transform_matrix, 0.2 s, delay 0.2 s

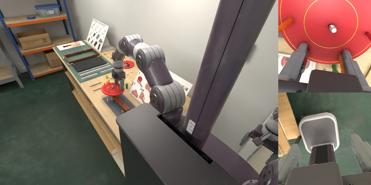R 334 -101 155, 0 -1 -100, 0 -100 1, 94. L 136 709 104, -5 1 -100, -2 100 1, 64. Base. Camera -267 -78 755, 46 62 -64, 81 -59 0
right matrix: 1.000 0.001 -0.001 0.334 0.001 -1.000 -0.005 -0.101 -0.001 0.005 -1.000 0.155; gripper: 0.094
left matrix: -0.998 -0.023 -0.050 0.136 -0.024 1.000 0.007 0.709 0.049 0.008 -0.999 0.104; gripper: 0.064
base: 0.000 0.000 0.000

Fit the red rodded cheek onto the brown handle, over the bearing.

right matrix: 1.000 0.000 -0.002 0.334 0.000 -1.000 -0.002 -0.104 -0.002 0.002 -1.000 0.154
left matrix: -0.998 -0.017 -0.058 0.136 -0.018 1.000 0.022 0.708 0.058 0.023 -0.998 0.108; gripper: 0.053
